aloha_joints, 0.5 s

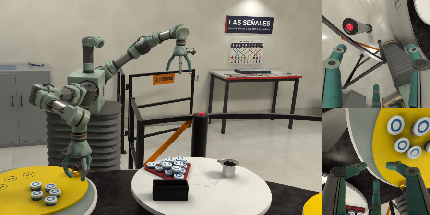R joints 63 117 -77 79 -106 98 -10, 118 -750 197, 0 1 -100, -53 85 1, 53, tips 0 -34 146, 30 17 146, -30 17 146. L joints 131 5 -117 39 -101 139 -112, 560 102 500, 0 0 -100, 0 -100 0, 142, tips 0 82 147, 71 -41 147, -71 -41 147. Torso joints 336. Base. Camera 394 -2067 837, 3 97 -26, 100 -2 4
[2.285, 0.084, -2.043, 0.685, -1.760, 2.431, -1.952, 1.00, 0.000, 0.082, 0.147, 0.071, -0.041, 0.147, -0.071, -0.041, 0.147, 1.101, 2.045, -1.348, 1.372, -1.842, 1.708, -0.173, 0.37, 0.000, -0.034, 0.146, 0.030, 0.017, 0.146, -0.030, 0.017, 0.146, 0.336, 0.000, 0.000, 0.000]

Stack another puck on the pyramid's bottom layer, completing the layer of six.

[2.284, 0.084, -2.044, 0.684, -1.760, 2.430, -1.954, 1.00, 0.000, 0.082, 0.147, 0.071, -0.041, 0.147, -0.071, -0.041, 0.147, 1.229, 2.023, -1.583, 1.004, -1.770, 1.657, -0.354, 0.37, 0.000, -0.034, 0.146, 0.030, 0.017, 0.146, -0.030, 0.018, 0.146, 0.336, 0.000, 0.000, 0.000]
